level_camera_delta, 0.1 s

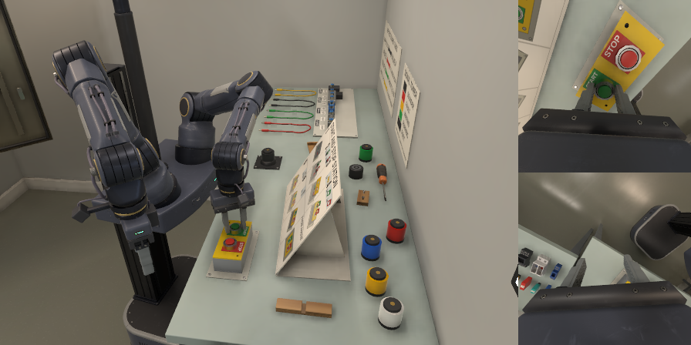R -267 568 609, 0 100 0, -46 0 89, 67. L -97 697 858, 0 100 0, -95 0 -31, 36. Base. Camera 769, -2 52 85, 100 4 0

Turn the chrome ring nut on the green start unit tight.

R500500500 L500501501500501500511 B500500500
